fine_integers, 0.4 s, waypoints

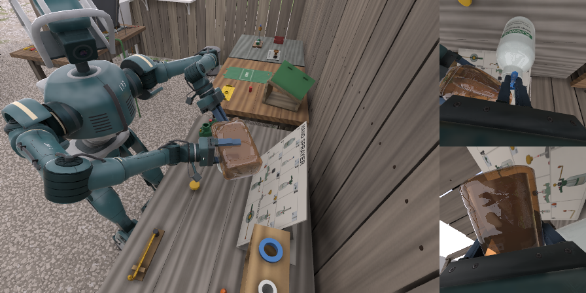R 553 115 230, 78 62 -3, -16 15 -98, 90. L 442 233 235, 61 1 -79, -3 100 -1, 11. Base. Camera 774 -383 746, -36 64 -68, 86 51 3
55331,11492,22993,-13782,8606,-5285,9003,44245,23274,23509,-457,24823,33,1087,0,0,0

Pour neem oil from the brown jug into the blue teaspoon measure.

55265,11477,23274,-13703,8559,-5305,8005,44172,23259,23562,-455,24812,36,0,-5,-2,1
